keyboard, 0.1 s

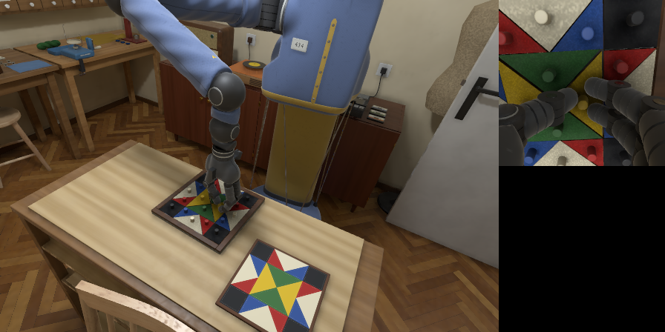R -31 616 619, 0 100 0, 79 0 -61, 8, tips 0 -16 177, 15 12 177, -15 17 178. Base. Camera 663, 6 60 80, 100 -9 0

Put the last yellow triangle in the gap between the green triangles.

> r5 z8 index 0 1 0 middle 0 -2 0
